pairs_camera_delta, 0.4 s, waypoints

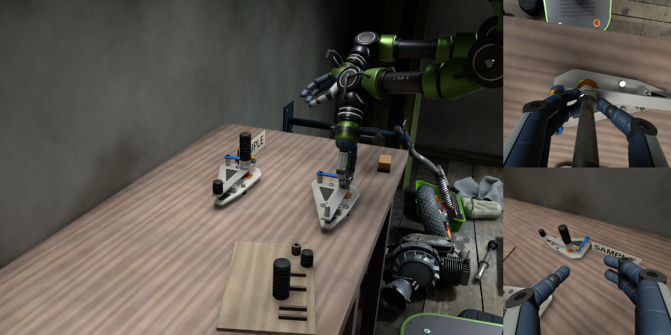R 168 -195 1365, -81 57 12, -15 -41 90, 49, tips 0 -34 145, 12 33 146, -12 33 146. L 236 25 1220, 1 91 42, -37 39 -84, 19, tips 0 21 145, 12 -18 147, -12 -14 146. Base. Camera 596, 0 -91 -41

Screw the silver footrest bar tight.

R: position x=+1 y=+0 z=+0 rotation rx=+0.6 ry=-0.3 rz=-0.2 grip=-1 thumb thumb_x=+0 thumb_y=-1 thumb_z=+0 index index_x=+0 index_y=+0 index_z=+0 middle middle_x=+0 middle_y=+0 middle_z=+0 | L: position x=+2 y=+0 z=-1 rotation rx=-0.2 ry=+55.0 rz=+25.5 grip=-14 thumb thumb_x=+0 thumb_y=-15 thumb_z=-5 index index_x=+0 index_y=+13 index_z=-5 middle middle_x=+0 middle_y=+11 middle_z=-4 | base forward=+0 left=+0 turn_left=+0.0
